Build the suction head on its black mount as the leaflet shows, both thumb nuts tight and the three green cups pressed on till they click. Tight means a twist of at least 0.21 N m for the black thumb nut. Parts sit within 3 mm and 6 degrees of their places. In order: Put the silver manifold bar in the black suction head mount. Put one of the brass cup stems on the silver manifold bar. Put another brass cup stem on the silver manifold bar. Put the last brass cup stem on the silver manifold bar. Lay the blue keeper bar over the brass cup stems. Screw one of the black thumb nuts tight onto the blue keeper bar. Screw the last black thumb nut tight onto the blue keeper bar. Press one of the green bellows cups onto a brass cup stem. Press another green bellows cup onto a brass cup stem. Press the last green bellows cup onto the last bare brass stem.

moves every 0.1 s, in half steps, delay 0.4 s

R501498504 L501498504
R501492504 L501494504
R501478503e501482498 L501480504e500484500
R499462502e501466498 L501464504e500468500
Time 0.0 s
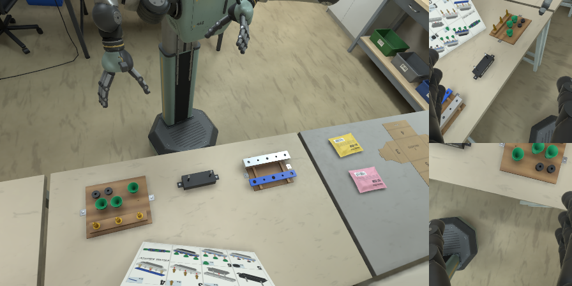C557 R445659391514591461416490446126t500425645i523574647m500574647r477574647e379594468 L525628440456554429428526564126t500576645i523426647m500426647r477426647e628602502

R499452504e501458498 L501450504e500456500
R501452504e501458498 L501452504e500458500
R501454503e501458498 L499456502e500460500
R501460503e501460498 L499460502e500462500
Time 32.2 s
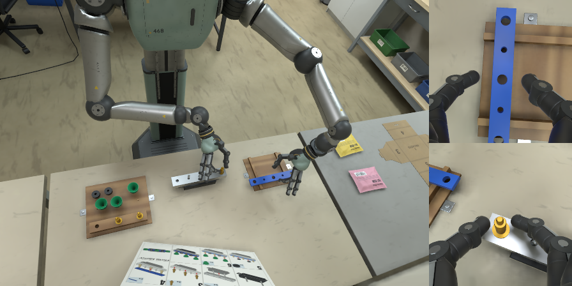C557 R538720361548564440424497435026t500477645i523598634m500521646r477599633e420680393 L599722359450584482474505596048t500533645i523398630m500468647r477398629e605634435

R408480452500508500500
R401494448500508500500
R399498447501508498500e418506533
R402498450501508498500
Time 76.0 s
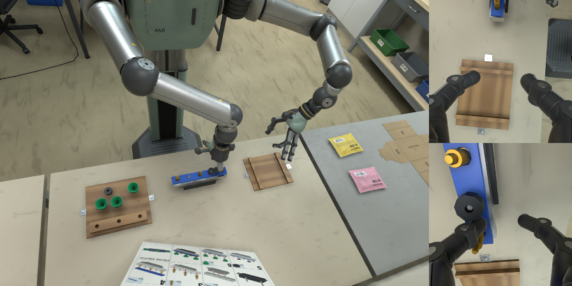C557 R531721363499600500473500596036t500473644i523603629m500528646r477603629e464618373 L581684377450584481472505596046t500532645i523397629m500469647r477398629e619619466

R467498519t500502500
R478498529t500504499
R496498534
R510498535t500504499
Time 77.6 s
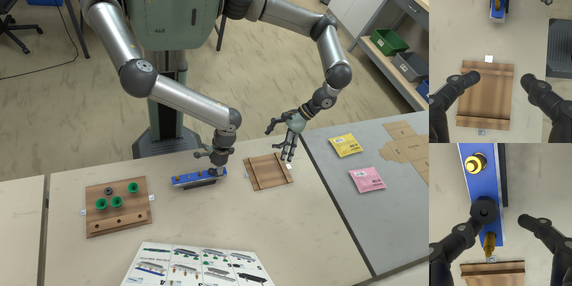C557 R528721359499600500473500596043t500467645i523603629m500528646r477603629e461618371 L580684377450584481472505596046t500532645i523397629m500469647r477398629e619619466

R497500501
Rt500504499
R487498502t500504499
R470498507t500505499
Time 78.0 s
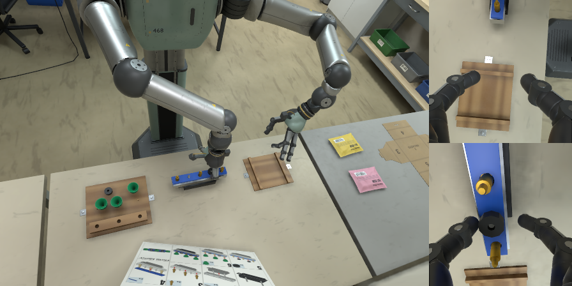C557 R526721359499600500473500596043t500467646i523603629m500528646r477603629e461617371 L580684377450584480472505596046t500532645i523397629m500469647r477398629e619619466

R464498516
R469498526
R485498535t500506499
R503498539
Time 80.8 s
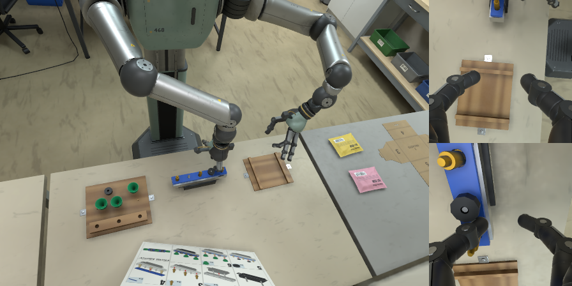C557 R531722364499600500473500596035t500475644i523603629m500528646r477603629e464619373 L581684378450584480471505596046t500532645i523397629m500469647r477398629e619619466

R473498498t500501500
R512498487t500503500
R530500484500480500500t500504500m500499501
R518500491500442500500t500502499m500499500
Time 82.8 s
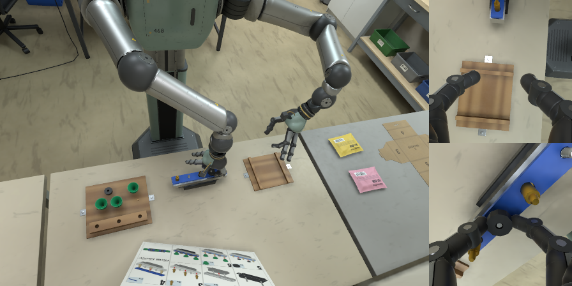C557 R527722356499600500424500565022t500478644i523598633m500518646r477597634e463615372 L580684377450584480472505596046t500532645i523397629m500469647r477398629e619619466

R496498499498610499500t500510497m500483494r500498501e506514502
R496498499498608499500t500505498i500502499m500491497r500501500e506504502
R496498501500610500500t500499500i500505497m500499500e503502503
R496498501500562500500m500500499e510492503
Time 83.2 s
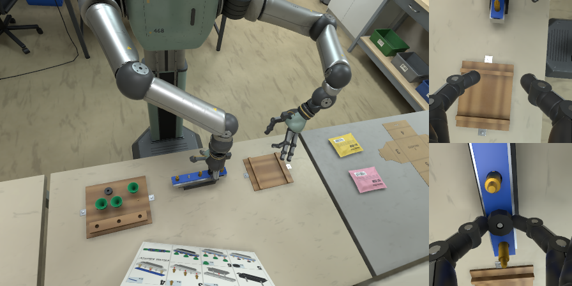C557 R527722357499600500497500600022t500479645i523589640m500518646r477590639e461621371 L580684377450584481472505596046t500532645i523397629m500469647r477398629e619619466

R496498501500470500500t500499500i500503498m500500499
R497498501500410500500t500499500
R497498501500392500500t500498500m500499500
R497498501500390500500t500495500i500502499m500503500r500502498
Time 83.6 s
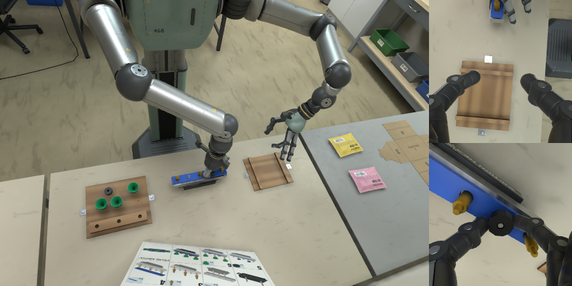C557 R527722356499600500561500580025t500478645i523590639m500521647r477590639e461621371 L580684377450584481472505596046t500532645i523397629m500469647r477398629e619619466

R497498503500390500500t500494500i500506496m500505500r500506496
R497496503501390498500i500508494r500505496
R497498503501390498500t500498500i500508493m500503500r500512491e507488504
R497498501500390500500t500504500i500507494m500495500r500512490e507504504
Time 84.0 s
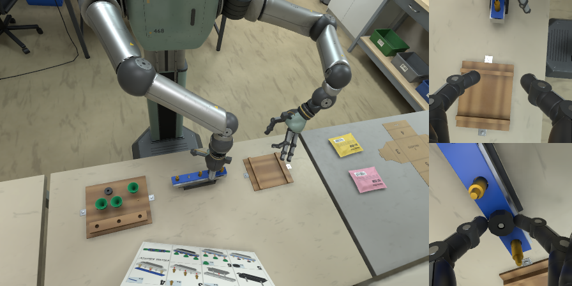C557 R527722356499600500491500600029t500476645i523592638m500522647r477589640e463615372 L580684377450584481472505596046t500532645i523397629m500469647r477398629e619619466

R497498501500390500500m500495500e508504502
R497498501500440500500m500495500
R497498501500528500500t500504500m500495500
R497498503501574498500t500504500m500495500
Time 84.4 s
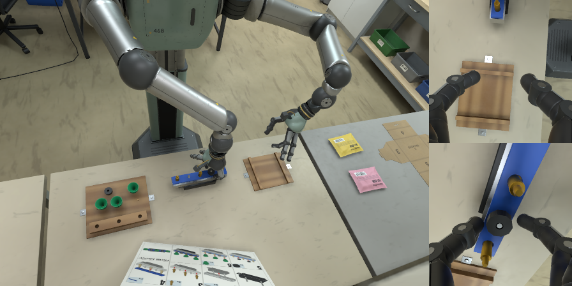C557 R527722356499600500420499560036t500472645i523600632m500526647r477596635e464612373 L580684377450584481472505596046t500532645i523397629m500469647r477398629e619619466

R496498501500562500500t500504500
R496498501500544500500t500501500m500498499
R497500503498538499500t500511496i500498502m500483493r500502498
R497500503498536499500t500521491i500495504m500468484r500499501
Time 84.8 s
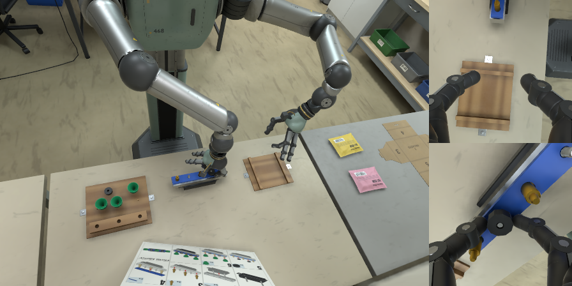C557 R527722356499600500420499560026t500477645i523602629m500520647r477599632e463614372 L580684377450584480472505596046t500532645i523397629m500469647r477398629e619619466

R499498504500536500500t500526488i500494505m500462479r500495504
R499498502500536500500t500528487i500494505m500460477r500494505
R501496503500536500500i500494505r500494505
R501496503501538498500i500494505r500495504
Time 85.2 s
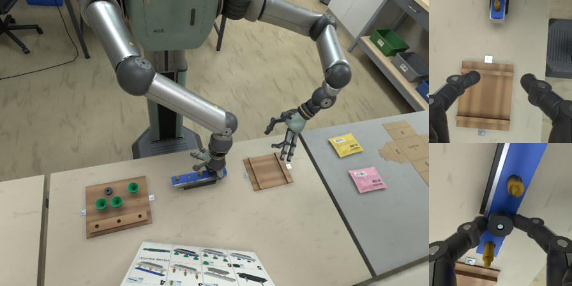C557 R527722356499600499443500582023t500478645i523601631m500519646r477598633e462617371 L580684377450584481472505596046t500532645i523397629m500469647r477398629e619619466

R501496503501538498500i500493505r500496503
R501496503498536499500
R501496503498536499500
R504496501499538497500
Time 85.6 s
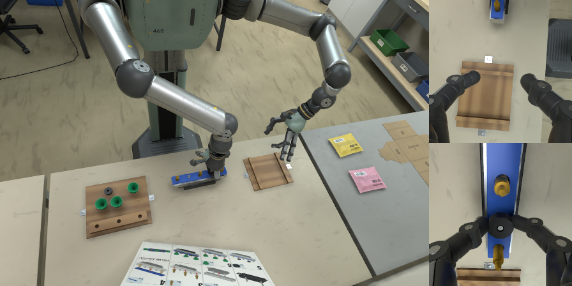C557 R526722356499600500468500595021t500480644i523594637m500518646r477592638e461619371 L580684377450584481472505596046t500532645i523397629m500469647r477398629e619619466

R504496501501538498500t500525488i500498501m500461477r500499501
R504496501500532500500e510502507
R504496501498522499500
R504496499499516497500i500497502
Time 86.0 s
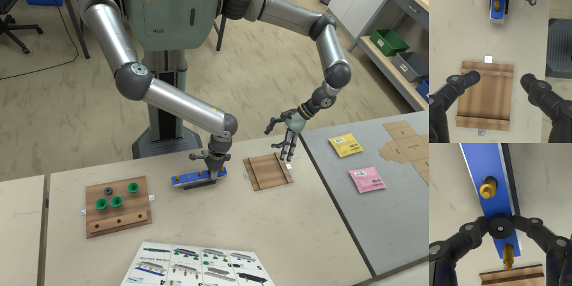C557 R526722356499600500494500600020t500480644i523589640m500518646r477590640e460621371 L580684377450584481472505596046t500532645i523397629m500469647r477398629e619619466

R504496499499514497500e506496502
R504496499499514497500
R504496499499512497500
R504496499500512500500i500501499
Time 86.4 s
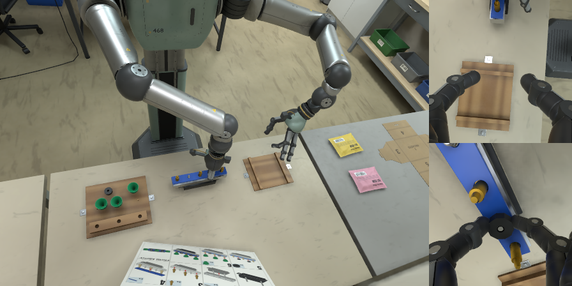C557 R526722357498600500512500599020t500480644i523587641m500518646r477588640e461622371 L580684377450584481472505596046t500532645i523397629m500469647r477398629e619619466

R504496499500514500500
R505496497499514497500
R505496497499514497500i500498501
R505496497499514497500
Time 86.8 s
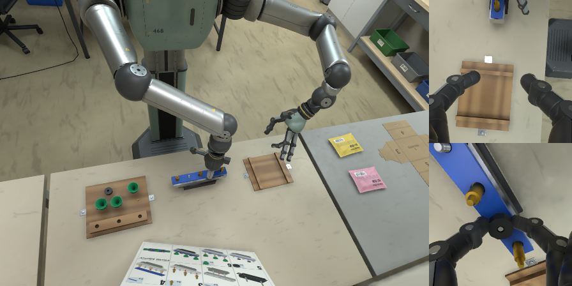C557 R526722357498600500521500598020t500480644i523585643m500518646r477588640e461622371 L580684377450584481472505596046t500532645i523397629m500469647r477398629e619619466

R505496497499514497500e508494502
R505496497498514499500i500497501
R505496497498514499500
R505496497499514497500
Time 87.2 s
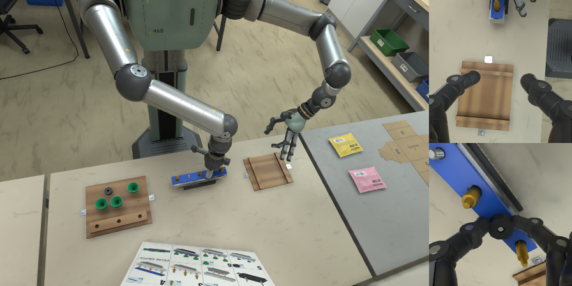C557 R526722357498600501530500595020t500480644i523584643m500518646r477588640e461623371 L580684377450584480472505596046t500532645i523397629m500469647r477398629e619619466

R505496497499514497500i500497501e508494502
R497498501500500500500e501502503
R497498501500494500500e506506502
hold
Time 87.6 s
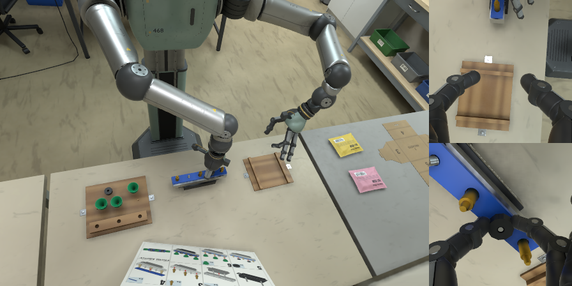C557 R526722357498600501539500592020t500480644i523581644m500518646r477588640e461622371 L580684377450584480472505596046t500532645i523397629m500469647r477398629e619619466

hold
hold
Rt500521490i500499501m500466482
R500496500t500509497i500499500m500485495
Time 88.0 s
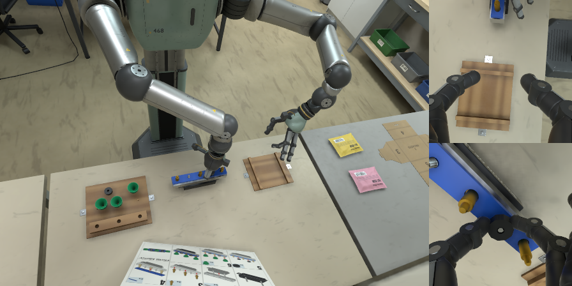C557 R526722357498600501538500592019t500480644i523579644m500517646r477588640e461622371 L580684377450584480472505596046t500532645i523397629m500469647r477398629e619619466

Rt500499500i500500499m500499500
Ri500501500m500501500
Ri500501500
R498494499t500500499m500500499
R497480501t500498500m500501500e504484499
R496462501500498500500t500493500i500505497m500505499r500503498e501462498
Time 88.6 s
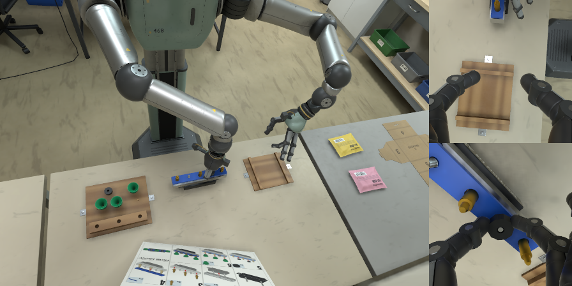C557 R526722357498600501539500592024t500478644i523578644m500520646r477588640e461622371 L580684377450584481472505596046t500532645i523397629m500469647r477398629e619619466

R485436500500494500500t500491501i500514492m500507500r500507495e492434491
R467422498500486500500t500494501i500516490r500510492e470428482
R434448490500466500500i500516490r500509493e441446473
R403486482502446501500i500512492r500507494e420470469
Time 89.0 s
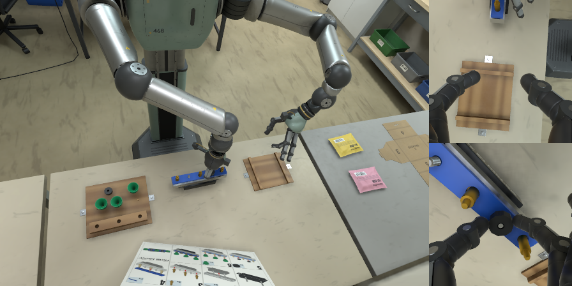C557 R526718357498600501538500592028t500476644i523580644m500522646r477589640e460617371 L580684377450584481472505596046t500532645i523397629m500469647r477398629e619619466

R390506478502438501500r500507494e412474472
R391510479500440500500i500503497r500504496e415482477
R393508479500440500500i500503498r500504496e409488482
R393508479500438500500r500504496
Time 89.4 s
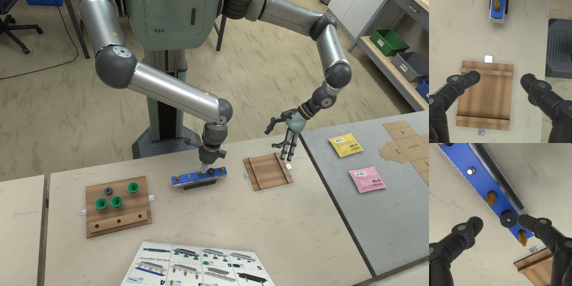C557 R513708354498600500514500599039t500471645i523599632m500528646r477597634e447605365 L580684378450584480472505596046t500532645i523397629m500469647r477398629e619619466

R391508479502438501500r500504496
R392504477502440501500
R393508479501440498500
R391510479501438498500
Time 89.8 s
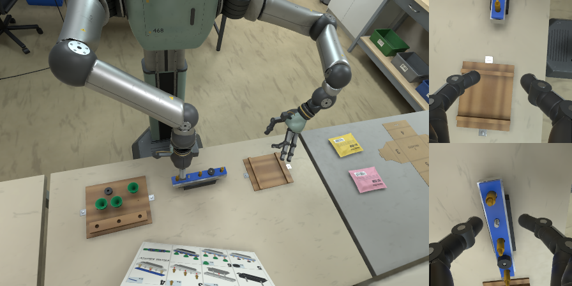C557 R490711349498600499468500595040t500471645i523601630m500528646r477598633e427601361 L580684377450584481472505596046t500532645i523397629m500469647r477398629e619619466

R390508478500438500500r500504496e415500511
R394508477500440500500e412518514
R392512477501438498500e405528521
R392516477501440498500e413530525
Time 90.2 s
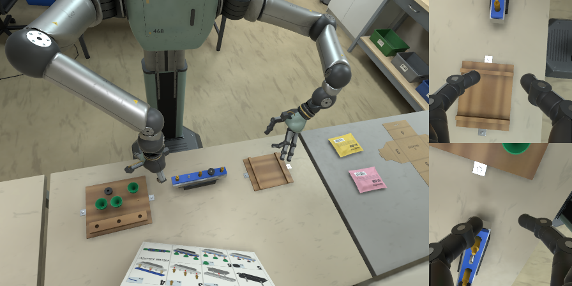C557 R466712344499600500429499570040t500471645i523603629m500528646r477598633e408598362 L580684377450584481472505596046t500532645i523397629m500469647r477398629e619619466

R400526479498450499500r500504496e427530525
R407534481498460499500e438534524
R433530487500474500500e461536517
R459520491500484500500
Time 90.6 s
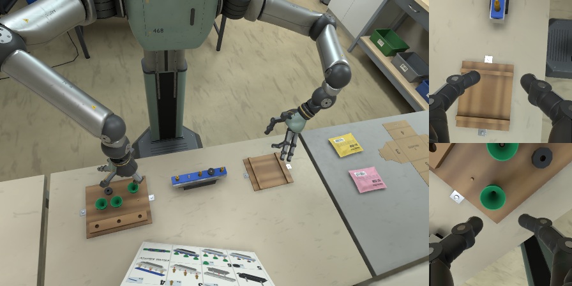C557 R443715339500600500405499532040t500471645i523603629m500528646r477598633e387602367 L580684377450584481472505596046t500532645i523397629m500469647r477398629e619619466

R478512497
R494502500r500504496
hold
hold
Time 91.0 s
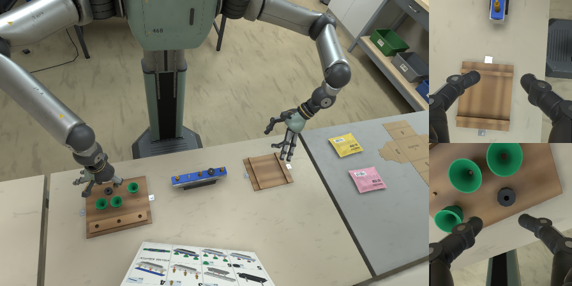C557 R428722336500600500400500510040t500471645i523603629m500528646r477598634e377608371 L580684377450584481472505596046t500532645i523397629m500469647r477398629e619619466

hold
hold
Rr500504497
hold
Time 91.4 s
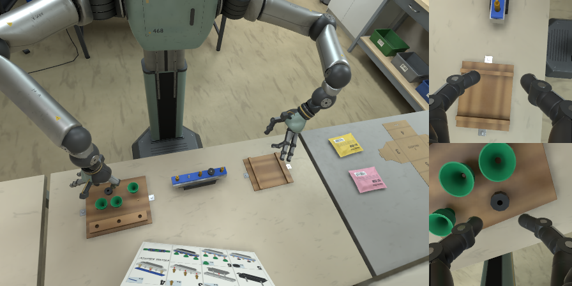C557 R427722335500600500400500509040t500471645i523603629m500528646r477597634e376609372 L580684377450584481472505596046t500532645i523397629m500469647r477398629e619619466

R501500503
Rr500504496
hold
Rr500504497
hold
R498506499500498500500
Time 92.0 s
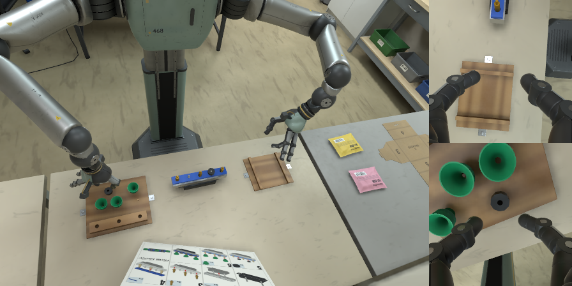C557 R427722335500600500400500509040t500471645i523603629m500528646r477600632e377609372 L580684377450584481472505596046t500532645i523397629m500469647r477398629e619619466

R497520497499498502500r500501499
R497538497
R498556499e514542494
R497554501t500503500m500497500e509546497
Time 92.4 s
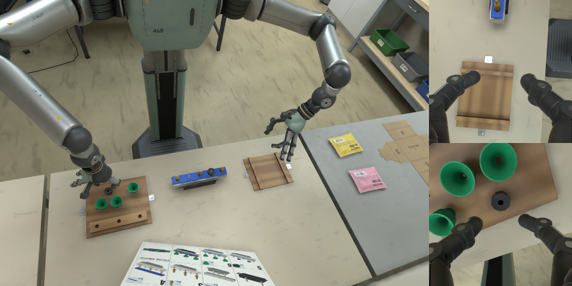C557 R427723335500600500400500508040t500471645i523603629m500528646r477602629e377609371 L580684377450584481472505596046t500532645i523397629m500469647r477398629e619619466

R497540501t500507500m500494500
R497520501t500505500m500490500
Rt500505500m500496500
Rt500505500m500496500
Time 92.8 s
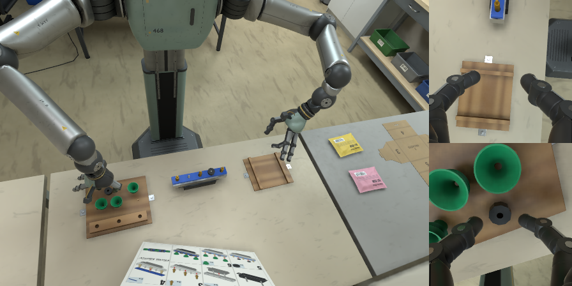C557 R427733335499600500400499508039t500471645i523603629m500528646r477603629e379616370 L580684377450584481472505596046t500532645i523397629m500469647r477398629e619619466

Rm500497500
R499500502t500504499i500498502m500493498r500499501
Rt500507497i500495504m500485495r500494505
Rt500511496i500494505m500480492
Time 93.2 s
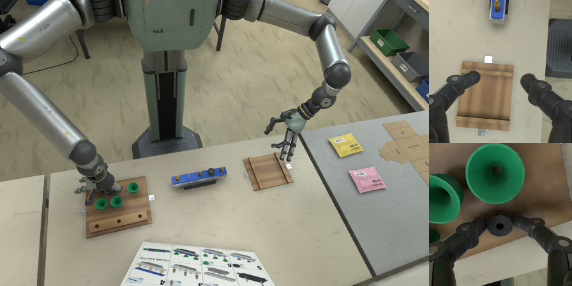C557 R427736335499600500400499508026t500477645i523603629m500521646r477602629e380618370 L580684377450584481472505596046t500532645i523397629m500469647r477398629e619619466

R497492501t500511496i500494505r500494505
R497478501t500512496i500494505r500494505
R499454502i500494505m500482493r500494505
R499428504i500493505r500493505
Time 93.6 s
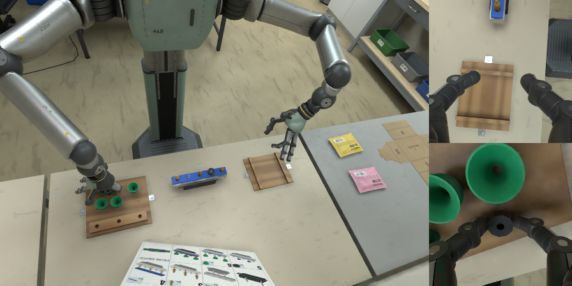C557 R427736335499600500400499508023t500478644i523599632m500519646r477598633e380618370 L580684377450584481472505596046t500532645i523397629m500469647r477398629e619619466

R513414506i500493504
R536416511500504500500i500493504
R564434518502508501500i500493504r500497502
R588460521502512501500i500493504r500496502
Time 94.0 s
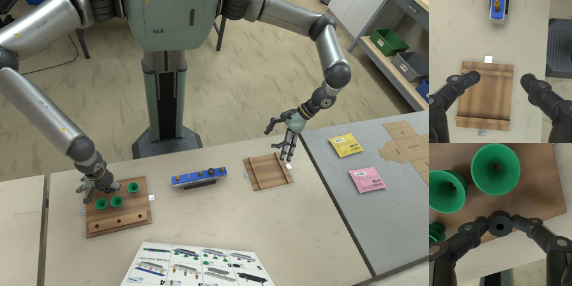C557 R427727335499600500400499508022t500478644i523592638m500518646r477592638e377613371 L580684377450584481472505596046t500532645i523397629m500469647r477398629e619619466

R600480523500512500500
R605486525500512500500e584494468
R605486527500514500500i500497501r500497502e587498471
R603484526500514500500r500496502e589500476
